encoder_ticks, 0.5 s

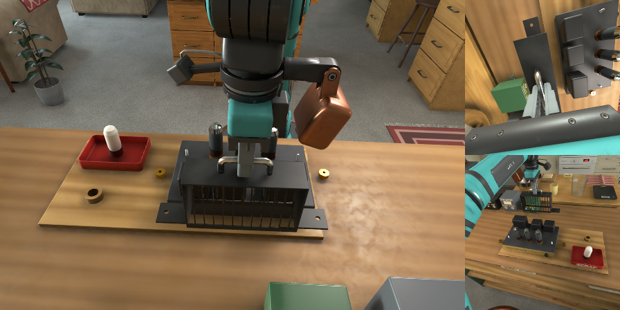R joints 0 16 65 0 99 -101, 804 -6 241, 0 0 -100, -98 -17 0, 9. Base. Camera 1117 36 547, -72 -14 -68, -21 98 2
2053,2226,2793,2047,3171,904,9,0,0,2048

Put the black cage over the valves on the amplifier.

2077,2091,2899,2047,3200,880,0,0,0,2048
